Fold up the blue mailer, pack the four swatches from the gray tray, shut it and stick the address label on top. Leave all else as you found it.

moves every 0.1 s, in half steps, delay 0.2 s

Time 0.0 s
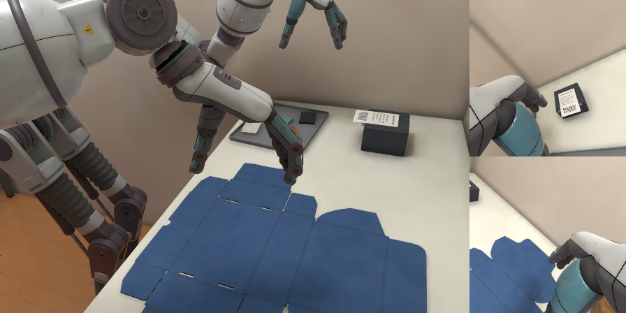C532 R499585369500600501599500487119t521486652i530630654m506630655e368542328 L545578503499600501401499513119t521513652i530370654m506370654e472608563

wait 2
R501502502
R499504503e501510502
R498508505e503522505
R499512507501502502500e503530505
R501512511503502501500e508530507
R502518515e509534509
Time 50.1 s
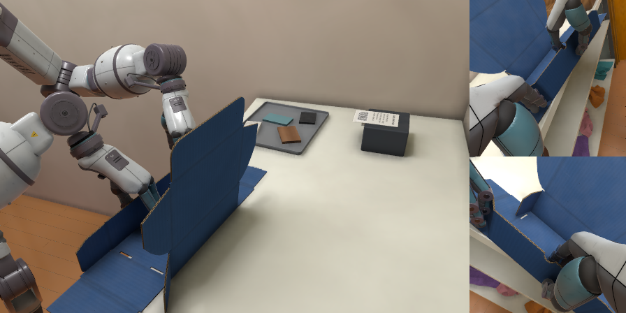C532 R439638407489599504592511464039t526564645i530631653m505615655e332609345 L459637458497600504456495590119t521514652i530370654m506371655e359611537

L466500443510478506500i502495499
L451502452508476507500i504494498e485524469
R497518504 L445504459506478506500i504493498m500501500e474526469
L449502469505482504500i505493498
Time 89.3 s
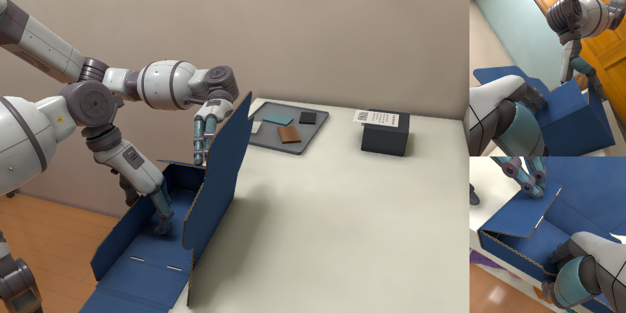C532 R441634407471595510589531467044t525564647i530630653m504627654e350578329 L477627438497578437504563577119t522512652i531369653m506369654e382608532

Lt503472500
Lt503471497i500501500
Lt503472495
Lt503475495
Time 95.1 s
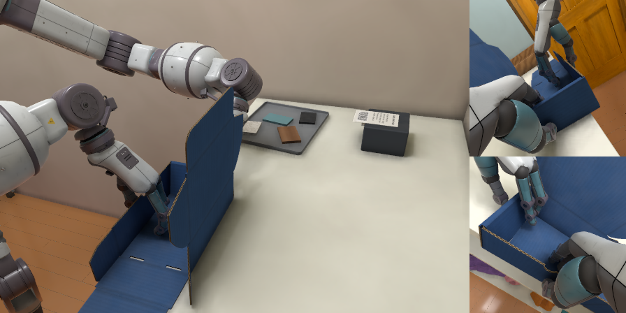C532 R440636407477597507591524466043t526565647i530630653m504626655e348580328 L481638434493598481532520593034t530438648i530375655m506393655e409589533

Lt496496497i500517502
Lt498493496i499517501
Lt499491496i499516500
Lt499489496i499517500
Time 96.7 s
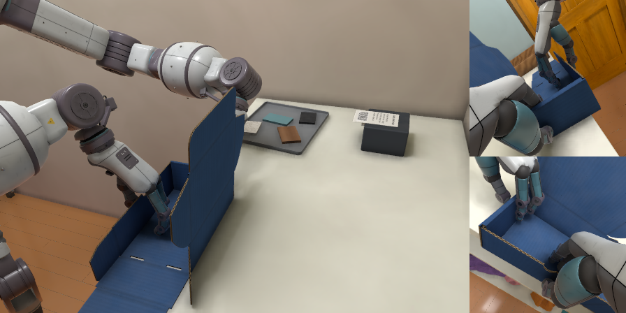C532 R440636407477597508591524466043t526565647i530630653m504627655e348580328 L481637434493598481532521593011t522440648i531410659m504408658e409589533

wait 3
Lt499496500i499499500m501514497
Lt499494500i499504499m501513497
Lt500492499
Lt500491497i500503499
Lt501490495
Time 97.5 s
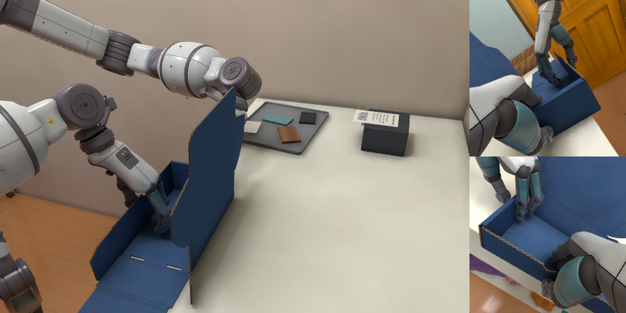C532 R440636407477597508591524466043t526565647i530630653m504627655e348580328 L481637434493598481531520593009t522440649i530410659m505411658e409589534

Lt500492495i500501499
Lt499495496
hold
Lt499499499
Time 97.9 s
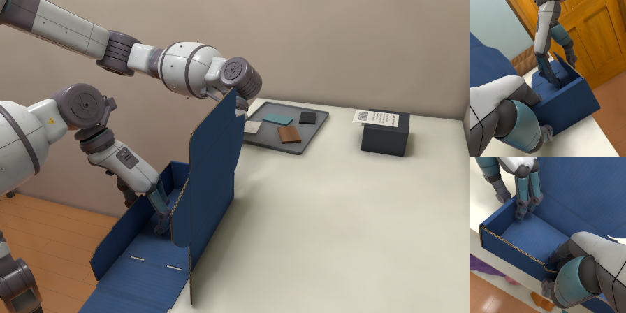C532 R440636407477597508591524466043t526565647i530630653m504627655e348580328 L481637435493598481532521593008t522438649i530410658m505411658e409589534

Li500501499
Lt500496498i500500499
Lt500494497
Lt501493497
L505510502t501492496
L505516502
L505524502
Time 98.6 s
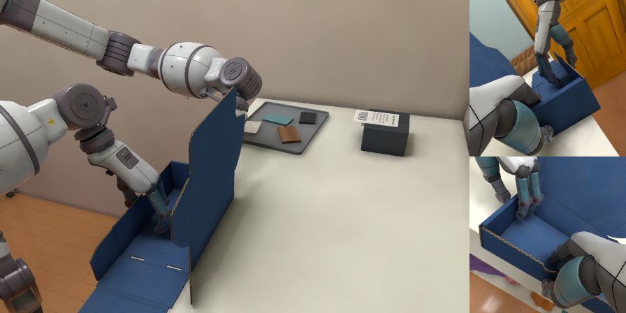C532 R440636407477597508591524466043t526565647i530630653m504627655e348580328 L481637434493598480532521592008t522439648i530409657m505411658e409589533

L505530502
L504534500t499500501
L504536500
Lt499502503i500500499
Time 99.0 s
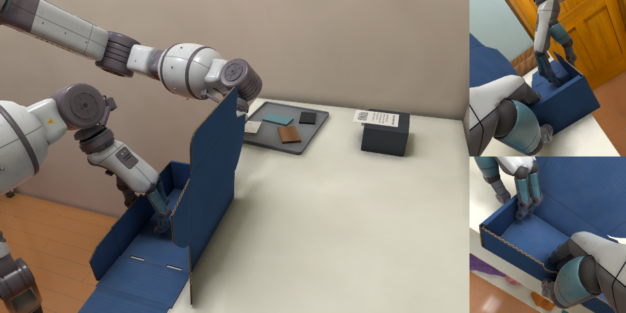C532 R440635408477597508591524466043t526565647i530630653m504627654e348580328 L481638435494598479532522592007t523437647i530409657m505410657e409590533

hold
Lt501499501i499499499
Lt502496499
L504518503
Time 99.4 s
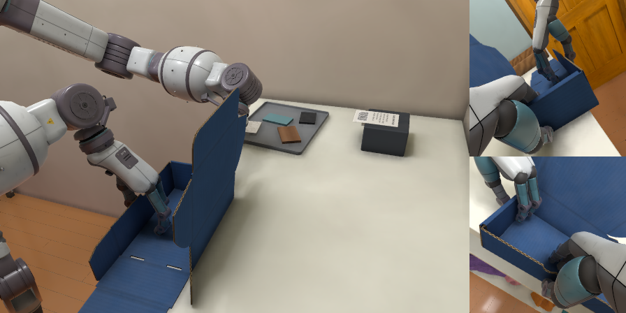C532 R440636408478597508591524466044t526565647i530630653m504628654e348580328 L481640434493598479532522592010t522440650i530409656m505411657e408591532

L503512501
L503504501
L503498501
L504494500
L504494500
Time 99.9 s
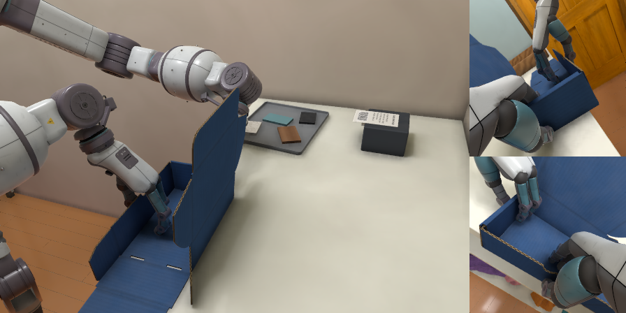C532 R440636408478597508591524466044t526565647i530630653m504627654e348580328 L481640434493598480532521592010t522440650i529408656m505411657e408590533

hold
hold
Lt501496496i500505499m501503497
Lt501498496i501507501m501513497
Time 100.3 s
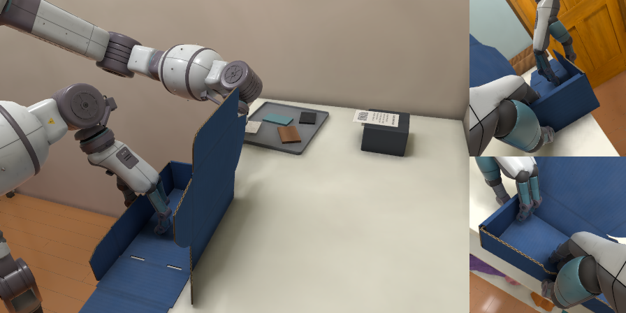C532 R440636408477597508591524466044t526564647i530630653m504627654e348580328 L481639434493598481532520593011t523441651i529408656m505412658e409590533

Lt500499496i501509500
Lt501495495i502507501
Lt501491495i502510500m500511497
Lt502487495i501510499
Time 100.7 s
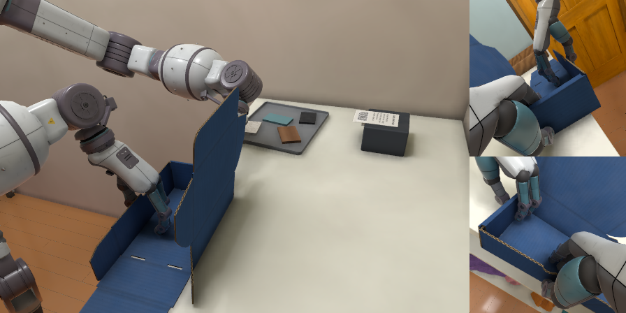C532 R440636408477597508591524466044t526564647i530630653m505627654e348580328 L481639434493598481532520593008t523443648i530414656m506415658e409590533

Lt501488498i500514497m500509497
Lt500492501m500510497
hold
Lt500496498
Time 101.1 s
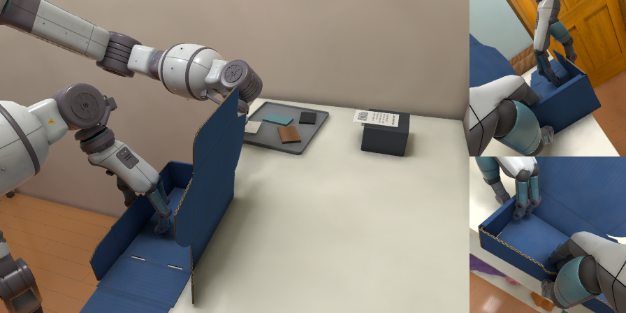C532 R440636408477597508591524466044t526564647i530630653m505627654e348580328 L481639434493598481531520593003t523440648i533417657m506417658e409589533

Lt500494495
Lt500496495
Lt500493494
L504506503t501489493
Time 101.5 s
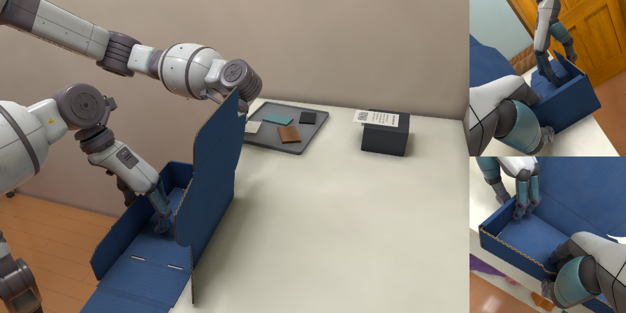C532 R440636408477597508591524467044t526564647i530630653m505627654e348580328 L481639434493598481531520593003t523441649i533418657m505418658e409589533

L504510503t501485493
L504514503
L504518503t499495501
L504522503t500492500
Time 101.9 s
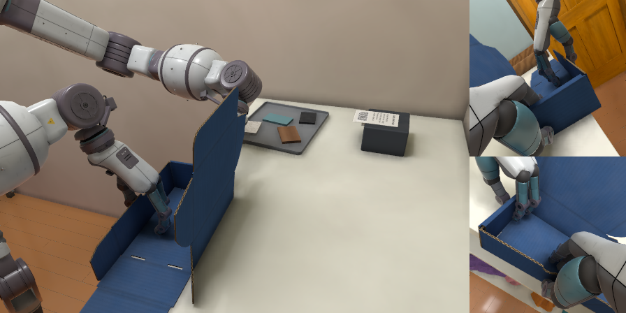C532 R440636408477597508591524467044t526564647i530630653m505627654e348580328 L481639434493598481531521593002t523441647i533419657m505418658e409590533

L504524503
Lt500491499
L504526500t501489498
Lt501488496
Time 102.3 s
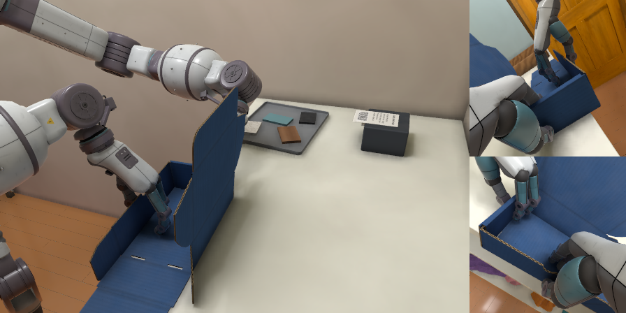C532 R440636408478597508591524467044t526565647i530630653m505628654e348580328 L481639434493598480531521593002t523440649i533417657m505417658e409590533

hold
Lt499500498i499512498m500509497
Lt500500499i500505499m500504499
Lt500500501i500499500m500499500
Lt500500501
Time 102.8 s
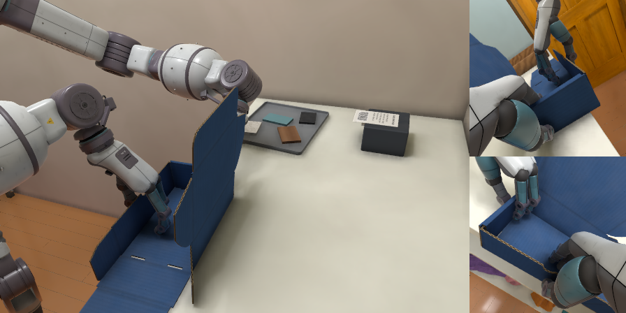C532 R440636408478597508591524466044t526565647i530630653m505628654e348580328 L481639435494598481531520593002t523439649i533416657m505416659e409590533

Li500499500m500499500
Lt500500499i500499500m500499500
L502516499t500502500i500498500m500497500
Lt500511501i499497499m500496499
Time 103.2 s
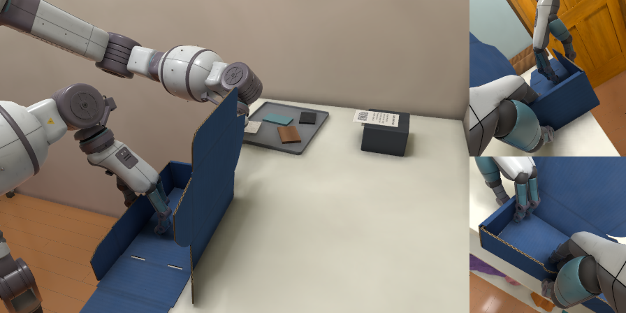C532 R440636408478597508591524466043t526565647i530630653m505627654e348580328 L481640434493598480531521593006t523441650i533413657m505415659e409590532

Lt499522502i498500497m500497497
Lt499520502i497503497m500499497
L502510499t498519503i497504498m500501497
L503500501t498519504i499504500m500504499e504492507
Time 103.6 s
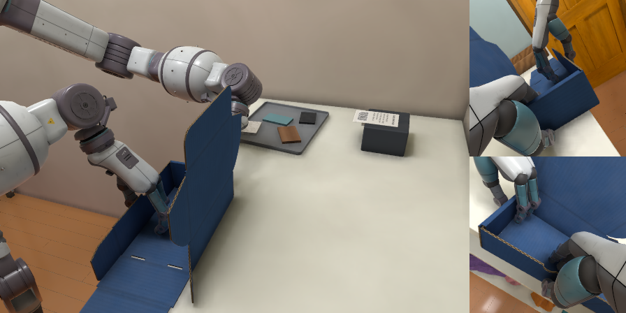C532 R440636408478597508591524466043t526565647i530630653m505627654e348580328 L481641434493598480531521593015t523447650i532411656m506413657e408591532

L504486503t498519504i500504500m500505500
L503456501t498516503i500504500
L500422500t499505502i500504500m500505500
L494408506t501495500i500505500m500505499
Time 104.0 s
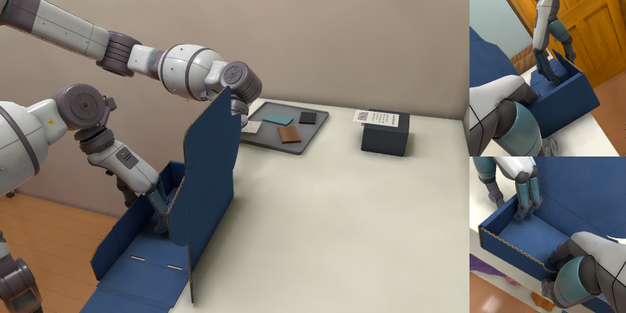C532 R440636408478597508591524466043t526565647i530630653m505627654e348580328 L481639434493598481531520593031t521465653i530415655m505414655e409589534

L486416512t501491500m501506499
L480454518t501493499i500505499m501506498
L477496520i500502499m500502499
L485530510
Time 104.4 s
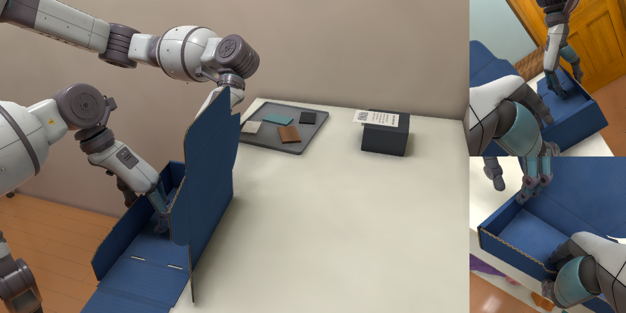C532 R440636408477597508591524467043t526565647i530630653m505626655e348580328 L479622435494598481531520593028t521467654i530418655m506418655e410584538

L496540502
L504538498i500500501
L502544499m500500501
Ri500497502m501504500 L503544496
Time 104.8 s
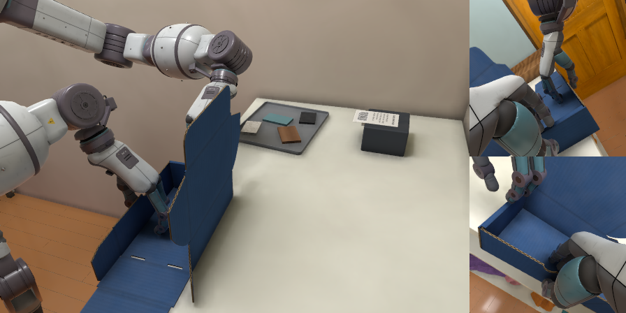C532 R440636408477597508591524466043t526565647i530630653m505627655e348580328 L476623438493598480531521593022t522463653i530421654m506421654e406585540

Rm502506500 L501544490
Ri500499501m503508500 L498544485m500499502
Ri500501499m503506500 L498544483m500497503
Ri500503499m502504501 L500544488i500493503m500496503
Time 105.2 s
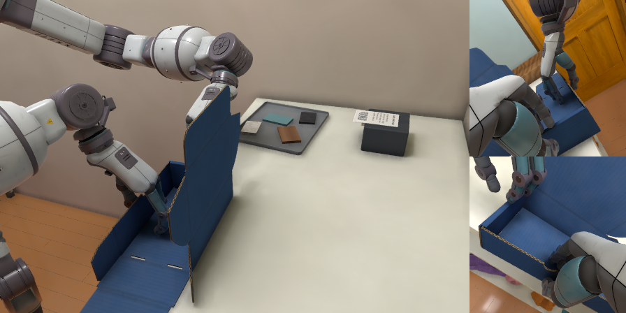C532 R440636408477597508591524466042t526566646i530629654m505628654e348580328 L475623437493597478531523592020t522463653i530423654m506423653e406586539

R502530499m501502502 Li500489504m500494503
L503544496i500486506m500499500
Li500484506m500501499
L503542496i500482506m500501499
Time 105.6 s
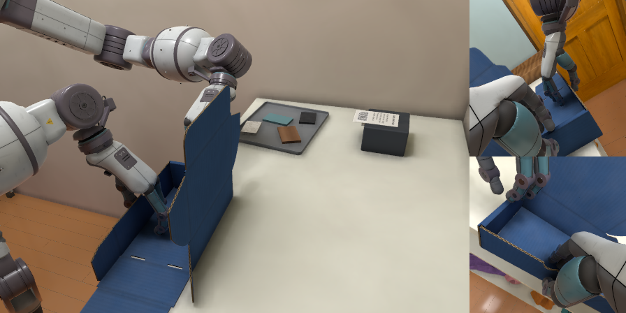C532 R440636407477597508591524465043t527567646i530630653m507629653e348580328 L475623435492597479531523592018t522463653i530430651m506420656e407586538

L503524496i500479506e495496507
L503504496i500477506
Rm499502501 L504490491i500494501
Rm498503502 L501488490i500508498
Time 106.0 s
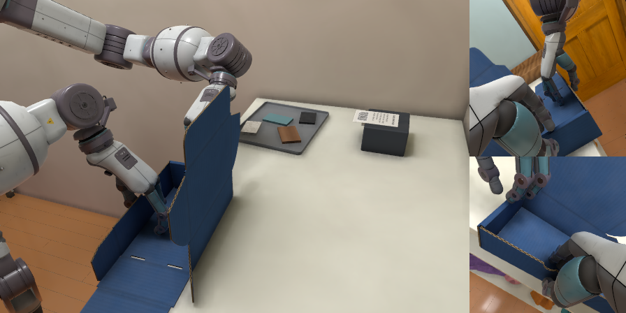C532 R440636407477597508591524465043t526567646i530630653m507629653e348580328 L475623435492598479531522592018t522463653i529430652m506421655e407585539

Rm497503502 L501520493i500510497
Rm497501502 L503546496i500507498
Rm497501502 L502540495
Rm497500502 L501518490
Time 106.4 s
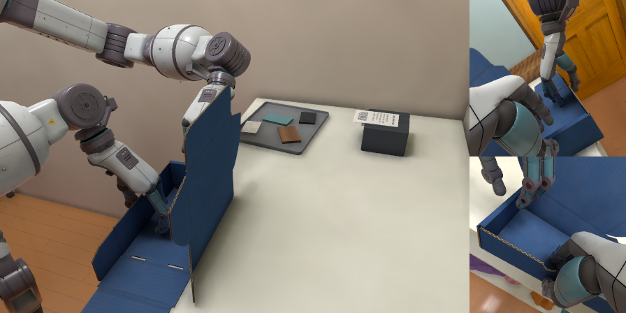C532 R440636407477597508591524466043t526566646i530630653m506628653e348580328 L474622434493598481531520593024t522463653i529416656m506421655e407585539

hold
hold
L502504499
hold
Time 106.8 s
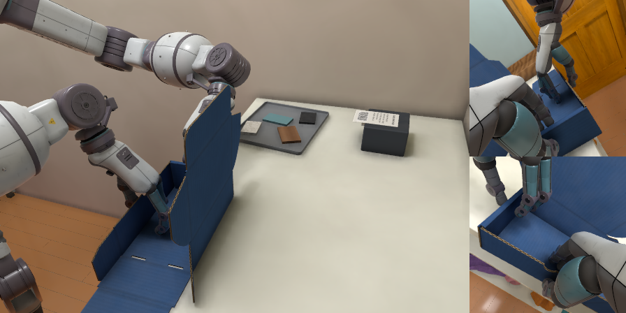C532 R440636408477597508591524466043t526566646i530630653m505628654e348580328 L474628433493598481531520593022t522463653i529421655m506421655e407587538

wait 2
Lt500503500i500497500m500497500
Lt500507500i500493500m500493500
Lt500510500i500490500m500490500
Lt500511500i500489500m500489500
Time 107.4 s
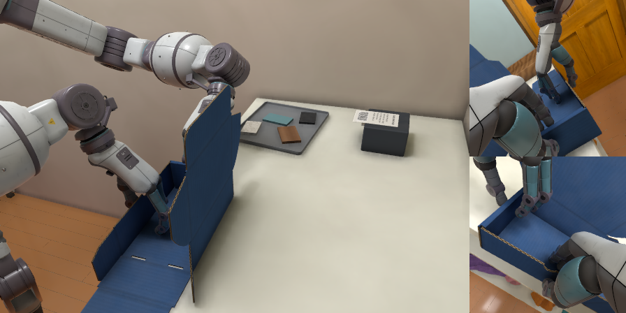C532 R440636408477597508591524466043t526566646i530630653m505628654e348580328 L474628433493598481531520593025t522465653i529420655m506419655e407587538

Lt500511500i500489500m500489500
Lt500511500i500489500m500489500
Lt500511500i500489500m500489500
Lt500512500i500489500m500489500
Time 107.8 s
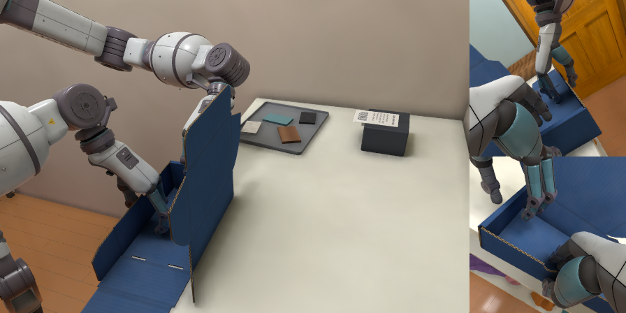C532 R440636408477597508591524466043t526566646i530630653m505628654e348580328 L474628433493598481531520593051t521478653i530406655m506406655e407587538

Lt500512500i500489500m500489500
Lt500511500i500490500m500490500
hold
hold
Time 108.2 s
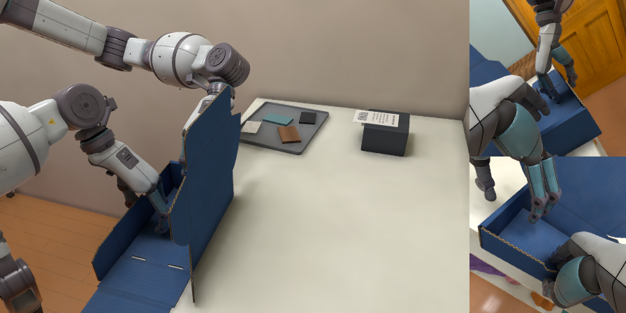C532 R440636408477597508591524466043t526566646i530630653m505628654e348580328 L474628433493598481531520593076t521490653i530394655m506394655e407587538

hold
hold
L504498498
L503488496
L501468497
